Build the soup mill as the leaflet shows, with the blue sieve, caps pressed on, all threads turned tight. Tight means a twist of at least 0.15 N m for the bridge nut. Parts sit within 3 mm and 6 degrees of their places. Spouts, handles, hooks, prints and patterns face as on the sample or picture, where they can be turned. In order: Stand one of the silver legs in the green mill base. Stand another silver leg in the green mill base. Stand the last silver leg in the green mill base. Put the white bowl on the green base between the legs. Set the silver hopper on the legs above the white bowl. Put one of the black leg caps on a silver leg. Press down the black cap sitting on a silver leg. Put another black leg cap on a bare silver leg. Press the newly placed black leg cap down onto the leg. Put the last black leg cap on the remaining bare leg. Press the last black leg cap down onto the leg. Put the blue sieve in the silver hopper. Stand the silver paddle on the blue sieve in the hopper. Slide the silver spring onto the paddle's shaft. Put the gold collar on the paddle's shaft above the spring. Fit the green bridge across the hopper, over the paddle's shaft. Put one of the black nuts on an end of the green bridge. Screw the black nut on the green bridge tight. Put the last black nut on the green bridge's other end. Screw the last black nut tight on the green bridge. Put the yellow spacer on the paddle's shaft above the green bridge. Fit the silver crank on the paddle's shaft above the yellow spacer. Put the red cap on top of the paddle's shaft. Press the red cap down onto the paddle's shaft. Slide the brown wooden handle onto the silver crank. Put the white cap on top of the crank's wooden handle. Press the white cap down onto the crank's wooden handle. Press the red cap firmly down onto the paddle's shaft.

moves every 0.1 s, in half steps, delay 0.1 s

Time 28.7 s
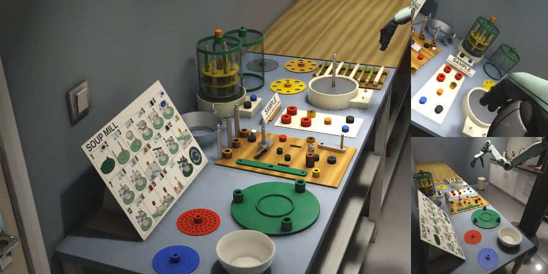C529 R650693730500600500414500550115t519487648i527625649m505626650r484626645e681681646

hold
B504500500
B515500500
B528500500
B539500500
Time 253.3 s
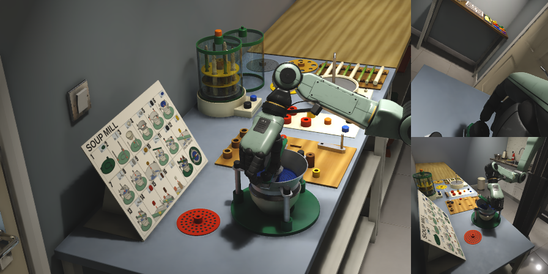C529 R525719592498600497440497420016t522531629i523582630m508552589r486549579e621687596

R499500498502428499500
R499498496500428497500
R500498497499442498500
R500500500499472498500
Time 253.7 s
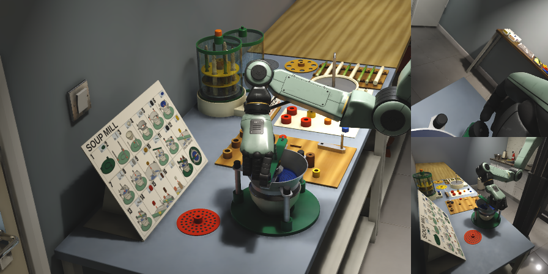C529 R525718591500600497490497401016t522531629i523582630m508552589r486549579e605680600

R502500499
R502498499502500499500
hold
hold
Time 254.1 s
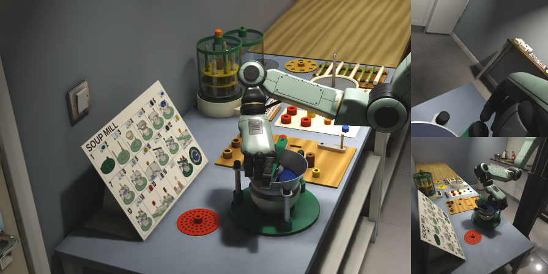C529 R525718591500600497498497400016t522531629i523582630m508552589r486549579e602678601

R500504500t500503500i500497500
R503504500t500505500i500495500
R503502500
Rt501498500i501495500
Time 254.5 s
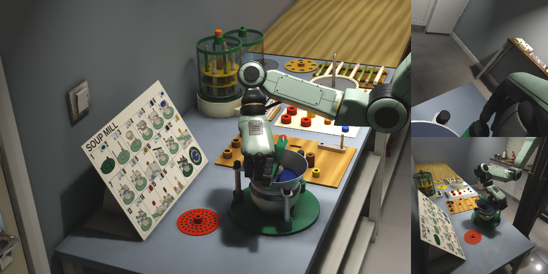C529 R525719592501600497498497400012t522534629i523578631m508552589r486549579e602678601

Ri500499500
R500502500500506500500t501507497i501492496m500500499r500500499
R500502500500530500500t502519492i503484491m500500496r500500496
R501500502500556500500t503526488i505477487
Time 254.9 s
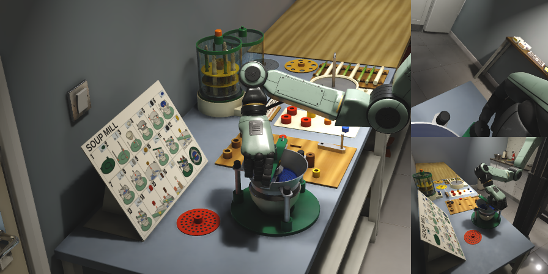C529 R525719591501600497492497400010t522534628i524575630m508552589r486549579e602678601

R502498503500568500500m500500496r500500496
R502498503501570502500t503525488i505477487m500500496r500500497
R501500502501570502500m500500496r500500497
R500500500501570502500m500500496r500501497
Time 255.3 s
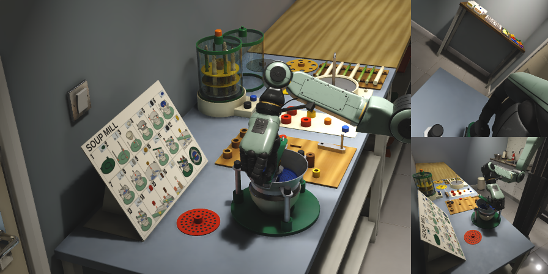C529 R526719592499600497444497417009t522536629i524575630m508552583r486549574e616685598

R501500502501570502500m500500496r500501497
R501500502500568500500
R503500500500564500500m500500497r500501497
R501500502501558502500
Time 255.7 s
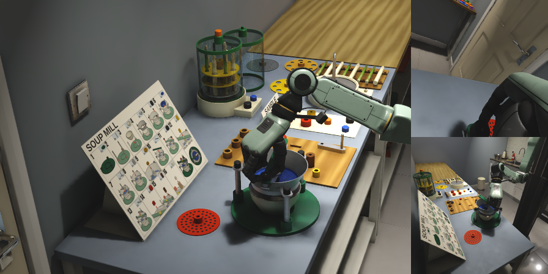C529 R526719593498600498410497457009t522536629i524575630m508552579r486550570e630689592

R500500500501534502500i505476486m500501498r500501498
hold
R500500500502502499500
hold
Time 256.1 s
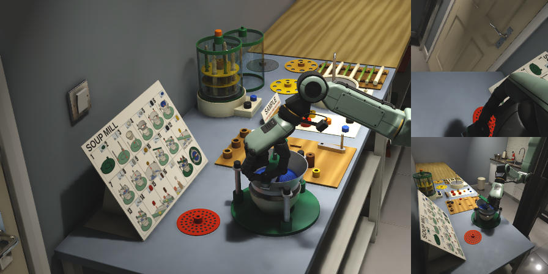C529 R526719593497600498403497476009t522536629i524575631m508553577r486551568e635690590

hold
R500500500500512500500
R500500500500522500500
R502500499502524499500
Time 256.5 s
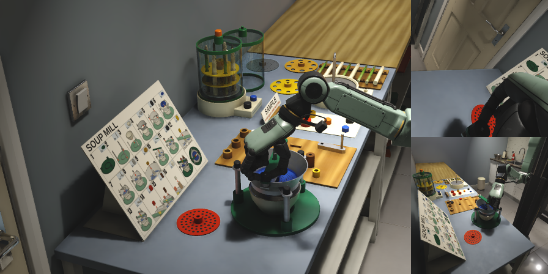C529 R526719593497600498402497483009t522536629i524575631m508553576r486551568e636691589

R502500499502526499500
R500500500500534500500
R501500502500540500500
R502500499500528500500
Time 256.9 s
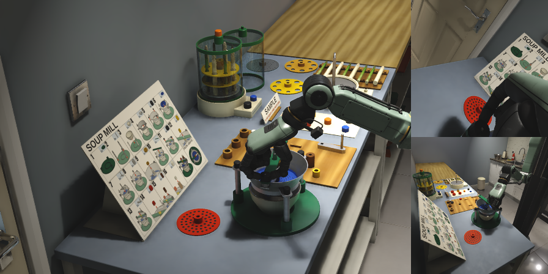C529 R526719593497600499400497507009t522536629i524575631m508553576r486551568e639691588

hold
hold
hold
R500500500502512499500
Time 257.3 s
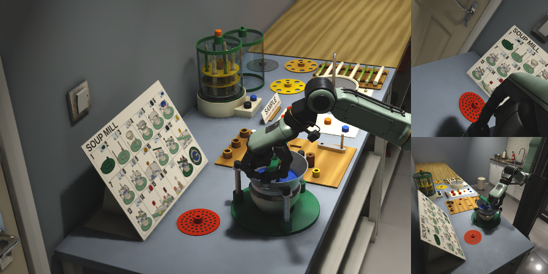C529 R526719593496600500401497515009t522536629i524575631m508553576r486551568e640691587

R500500500502524499500
R502500499500524500500
R502500499500524500500
R502500499499534498500
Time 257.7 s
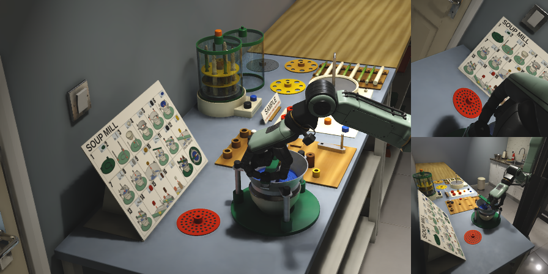C529 R526719593496600500405496530009t522536629i524575631m508553576r486551568e640691587

R501500502499542498500
R500500500502528499500
R500500500502510499500
hold
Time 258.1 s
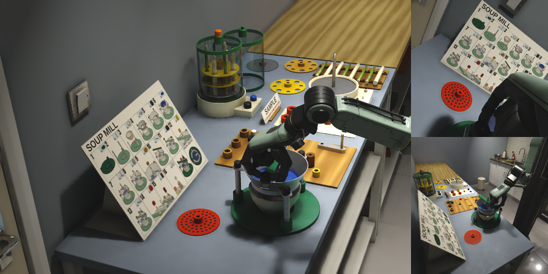C529 R526719593497600501414497550009t521536629i524575631m508553576r486551568e638691586

hold
hold
hold
R502500499500512500500
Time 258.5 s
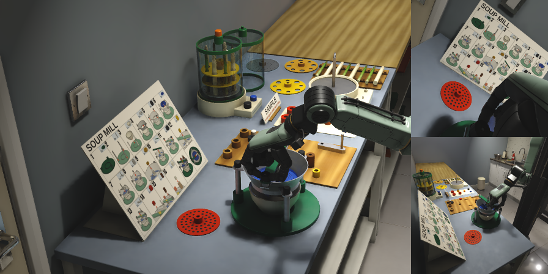C529 R526719593497600501414497551009t521536629i524575631m508553576r486551568e638691586

R502500499500524500500t506524487m500501499r500501499
R502500499499524498500
R500500500499524498500
R502500499500536500500
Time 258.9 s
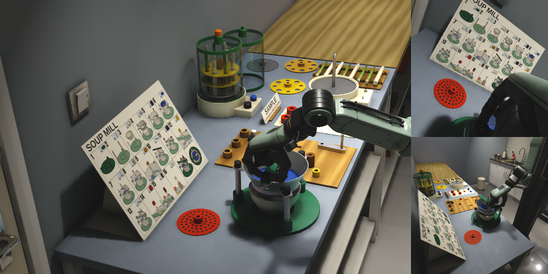C529 R526719593497600501422497563010t521536629i524575631m508554576r486552567e636691585

R503500500500544500500
R500500500500530500500
R500500500
hold
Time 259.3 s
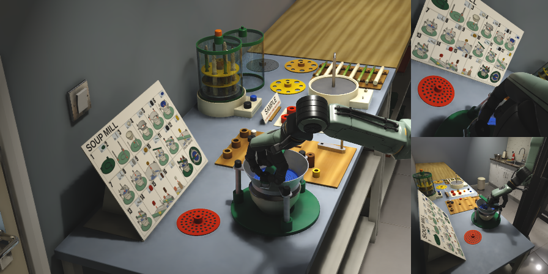C529 R526719593497600502439496579010t520536629i524575631m508554576r486552567e631690583

hold
hold
hold
R500500500499512498500
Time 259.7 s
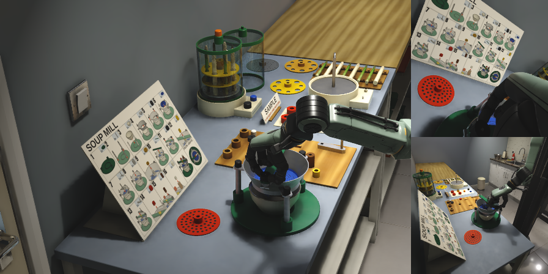C529 R527719593497600502439497579010t520536629i524575631m508554576r486552567e631690583

R502500499499524498500
R502500499500528500500t508525486
R503500500500528500500
R502500499500518500500
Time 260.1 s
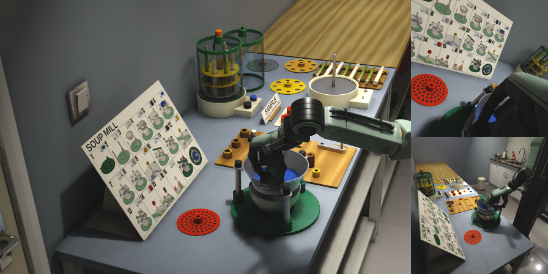C529 R527719593498600502452497588009t520536629i524575631m508554576r486552567e628689582

hold
hold
R497500500t506519491i503482491
R494500499t502507497i501493497
Rt500499500i500499500
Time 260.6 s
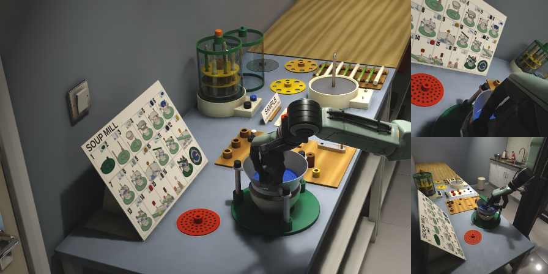C529 R527719593498600502456497590009t521536629i524575631m508554576r486552567e626688582

R497500500500496500500i500501500
R497500500500472500500t501499500
R498500501500448500500t501499500i500501500
R500500500500440500500t501496501i500502500
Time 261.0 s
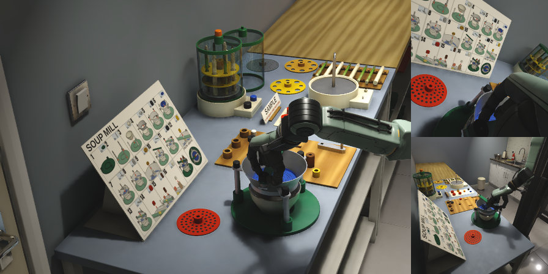C529 R526719592498600502448497585011t520535629i524577631m508554576r486552567e628689582

R498500501500444500500t501494501i499505499m500499504r500498503
R498500501500466500500t501494501i499506499m500498508r500497507
Rt501498499i499503500m500498509r500497509
Rt500502499m500499509r500498508
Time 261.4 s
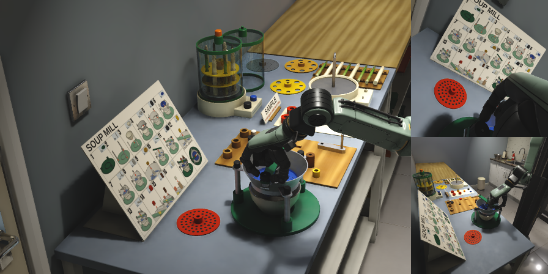C529 R526719593498600501420497560019t522529630i524581630m508553579r486550570e635690585

Rt500503499r500500505
Rm500500504r500500503
Rr500500502
hold
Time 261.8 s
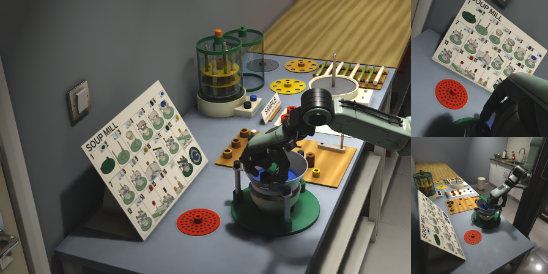C529 R526719593498600501420497560017t522531629i523582631m508552588r486549578e635690585

R501500502
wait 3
R500500497t500503500i500496500
Rt500504500i500495500
Ri500495500
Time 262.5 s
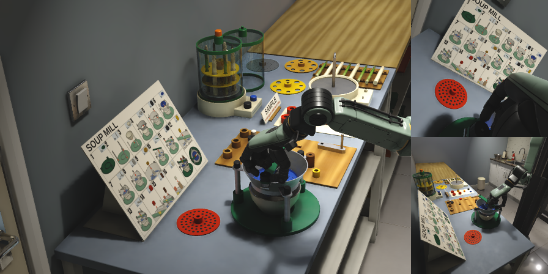C529 R526719593498600501420497560016t522532629i523581631m508552589r486548579e635691585

Rt501503500i501495500
Rt500498499i500499499
R500500500500504500500t501507496i502491495m500500499r500500499
R500500500500526500500t502517492i503483491m500500496r500500496
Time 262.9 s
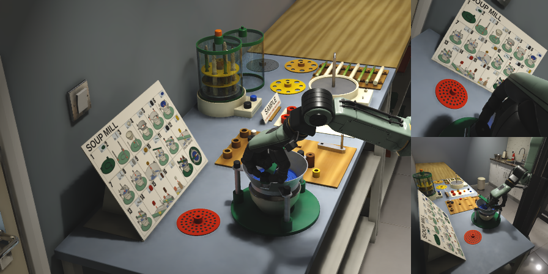C529 R526719592498600501420497560011t522534629i523576631m508552589r486548580e635691585

R500500500500552500500t503525488i505477487
R500498500502566499500t503523489m500500496r500500496
R502498499502564499500t505525488i505476487m500500496r500500497
R502500499500540500500m500500496r500500497
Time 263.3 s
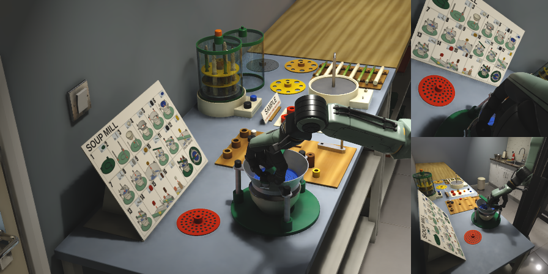C529 R526719593498600502444497583009t519536628i524575630m508552585r486548576e629689583

R502500499500514500500t509525487m500500496r500501497
R503500500i505476486m500500496r500501497
hold
Rm500500497r500501497
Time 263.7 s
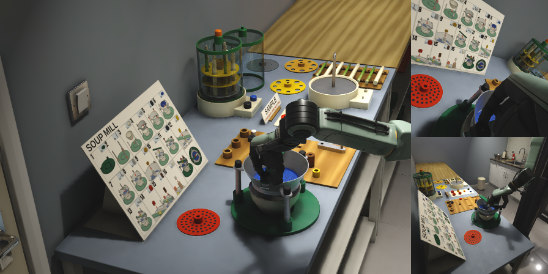C529 R526719592498600503459497591008t517536629i524575631m508552580r486549572e625688581

hold
Rt510525487m500501498r500501498
R500500500500490500500
R500500500500482500500m500502499r500502499
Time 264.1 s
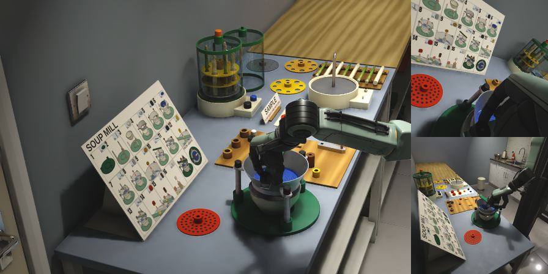C529 R526719592498600503459497591008t517536629i524575631m508552577r486550569e625688581

R502500499500488500500
hold
R500500500500500500500
hold
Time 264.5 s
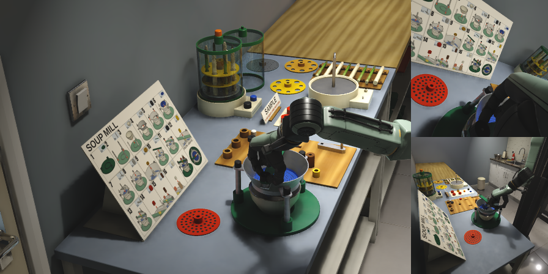C529 R526719592498600503450497587009t519536629i524575631m508554576r486552568e627689582

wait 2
Rt508522490i504480489
Rt503509496i501491496
Rt500499500i500499500
Ri500501500
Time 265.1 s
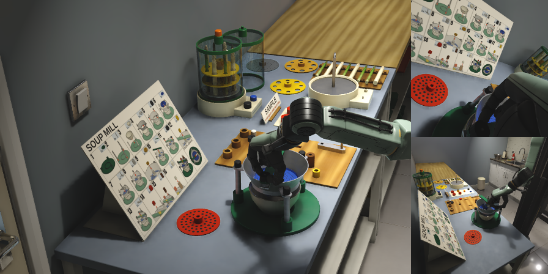C529 R526719592498600502450497587010t519536629i524575631m508554576r486552568e627689582

R500488500t501499500i500501500
R500472500t501499500i500501500
R498450504502496499500t501498500i500501500
R499438513503492498500t501494500i499506500m500499503r500499503
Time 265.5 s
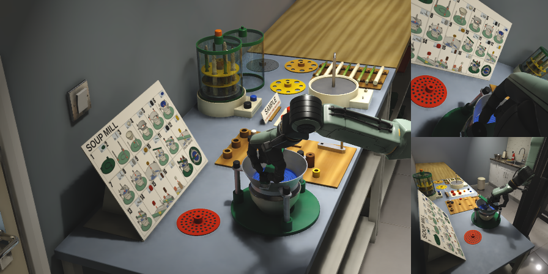C529 R526716592498600502450497587012t519534629i524577631m508554576r486552568e626688582

R499438543503486498500t502491501i499509499m500499507r500498506
R498448573503482498500t502491500i499510499r500499506
R497470593505480497500t502495499m500500507r500499506
R499492602505480497500i499503500m499500506r500499506
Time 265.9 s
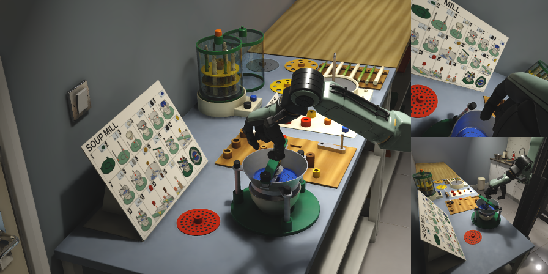C529 R526703601499600505442496581024t521526630i523585630m508553582r486550573e623688584

R499508602505480497500m499499506r500498505
R498518600506480498500
R498526600507480500500
R498530600506482498500
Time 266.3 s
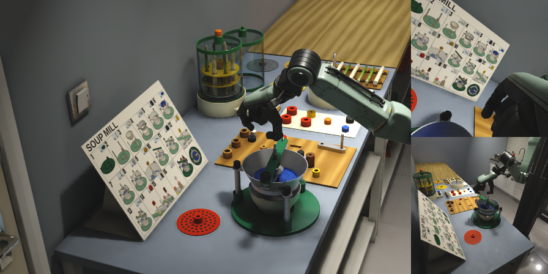C529 R526704624501600508429495570027t522524628i522588630m507552589r486549579e625688590

R497532598506482498500
R497536596506480498500
R497540596506480498500
R499542594506480498500
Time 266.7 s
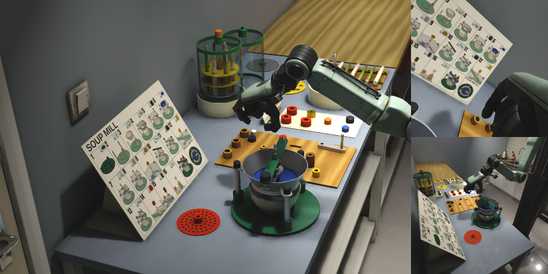C529 R525711646502599512419495559027t522524628i522588630m507552589r486549579e625688597

R497544593506480498500
R497544593507480500500
R497548593506480501500
R498550590504480499500
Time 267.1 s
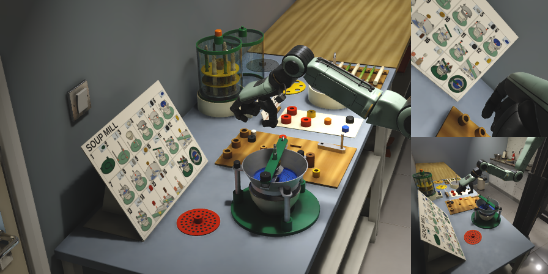C529 R525720668502599517411494545027t522524628i522588630m507552589r486549579e623686604

R497552588506480498500
R497552588506482498500
R497554586506482498500
R498556580506480498500
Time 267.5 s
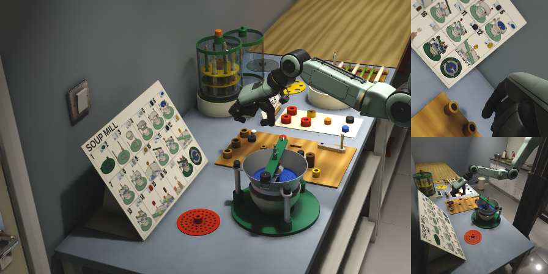C529 R525731688501598521405495531027t522524628i522588630m507552589r486549579e619682615

R500552569504484499500
R499548557504486499500
R498546548504486499500
R497544537503488498500
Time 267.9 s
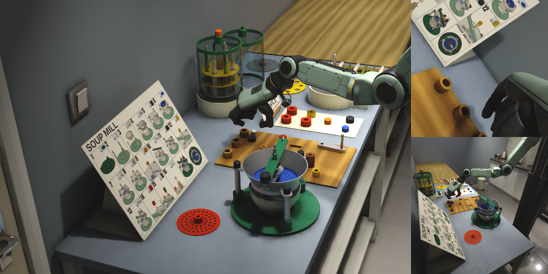C529 R525742705500597524402496517027t522524628i522588630m507552589r486549579e613675628

R498546528502490499500
R499534516503492500500
R499514506
R500502500500500500500
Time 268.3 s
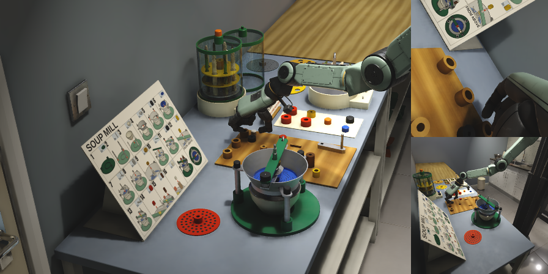C529 R524751712499597526401496509027t522524628i522588630m507552589r486548579e609667637

hold
hold
hold
hold
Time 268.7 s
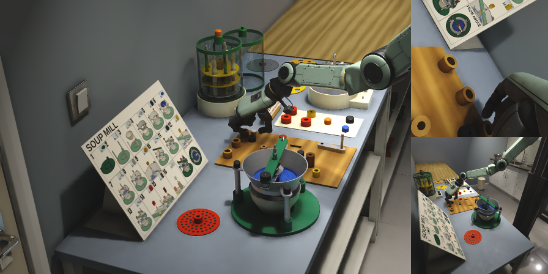C529 R525752712499597526401496509027t522524628i522588630m507552589r486548579e608667637

R499500498
hold
hold
hold
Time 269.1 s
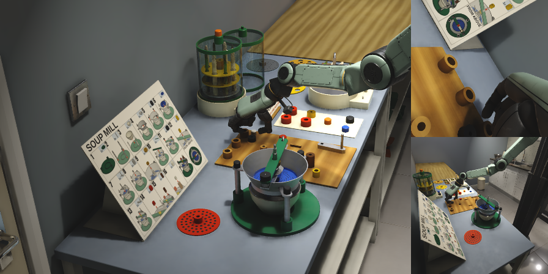C529 R524752711499597526401496509027t522524628i522588630m507552589r486548579e608667637

R500510500t500502500i500498500
R500520500t500505500i500495500
R500524500
R500522500t500504500i500495500
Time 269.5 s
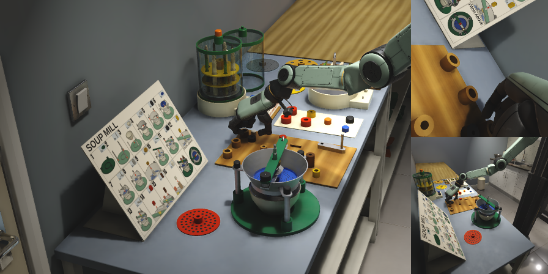C529 R524754711499597526401496509025t522526628i522586630m507552589r486548579e607666638

R500516500t500503500i500495500
R502510499i500495500
R502504499t500502500i500495500
Rt500502500i500495500
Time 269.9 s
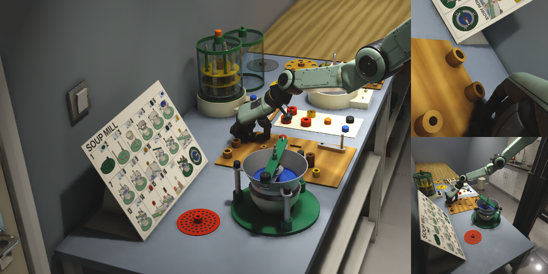C529 R524758711499597526401496509017t522530628i523580630m507552589r486548579e606663640

Rt500503500i500495500
Rt500504500i500495500
Rt500501500i500499499
Ri500498498
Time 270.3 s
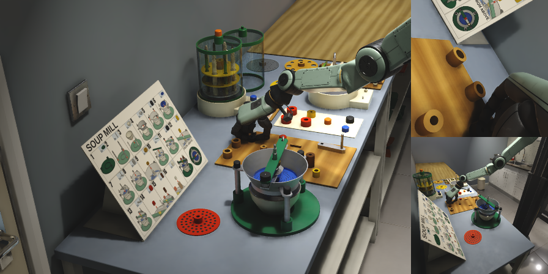C529 R524758711499597526401496509012t522533629i523576631m507552589r486548579e606663640

Rt501503499i501496498m501500497r500500497
Rt501505498i501494498m501500496
Rr500500496
R498490501t500505498i501494498m500500496r500500497
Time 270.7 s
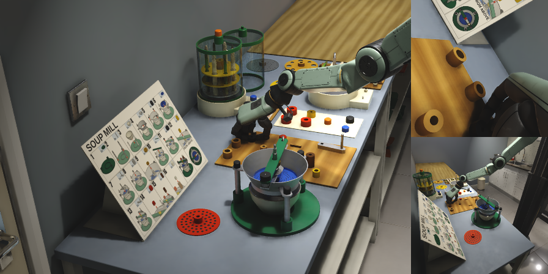C529 R525758711499597526401496509010t522534629i524575630m508552587r486549577e606663640

R500478500m500500496r500500497
R503468490i501493498m500500496r500500497
R508464480m500500496r500501497
R508462470
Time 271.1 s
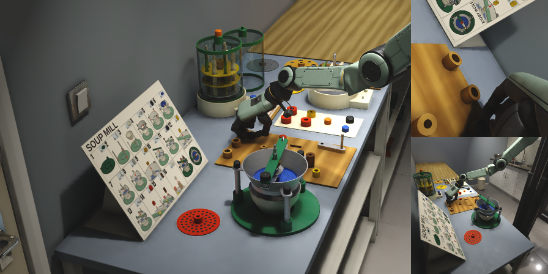C529 R525754711499597526401496509010t522535628i524575631m508552582r486549573e608667637

R510462459m500500496r500501497
R512460452
R515458445m500501497r500501497
R517456438
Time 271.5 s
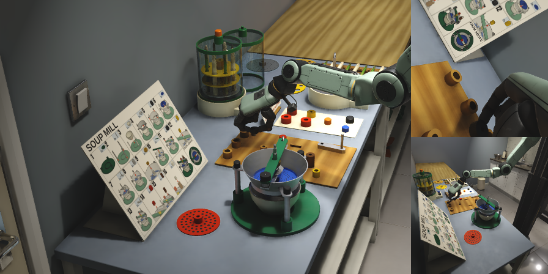C529 R527744702499597526401496509010t522535629i524575631m508552577r486550570e616677626

R519454430
R519450423m500501500r500501499
R521450419
R522452418
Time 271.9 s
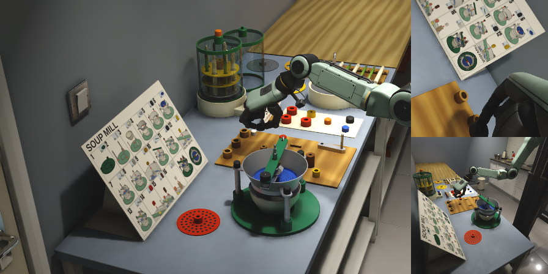C529 R531734687498596526401496510010t522535629i524575631m508553576r486551568e624684614

R522452418
R521452416
R522454413
R522456413
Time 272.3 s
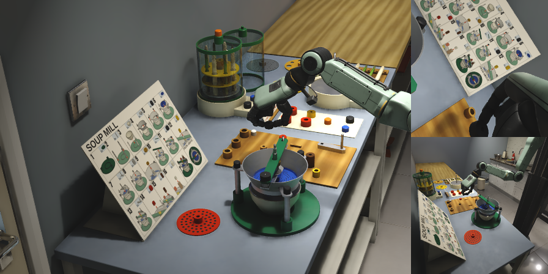C529 R536723669498596526401496510010t522535629i524575631m508554576r486551567e632689603

R523458415
R521462416
R520472424
R514492444
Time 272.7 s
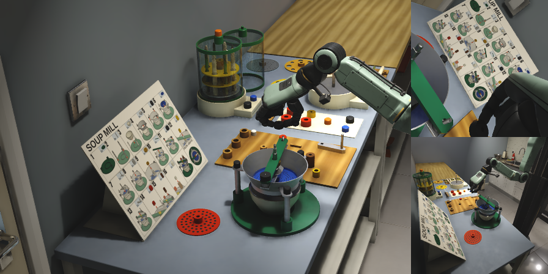C529 R541713650498596526401496510010t522535629i524575631m508554576r486551567e640691594

R508508463
R503508483
hold
hold
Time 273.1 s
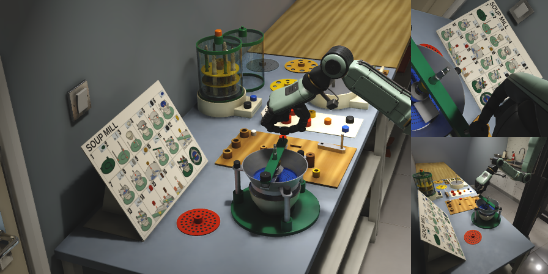C529 R543713641499597526401496510010t522535629i524575631m508554576r486551567e644691590

R496502501
R494506502
R496508501498500501500
R498508501
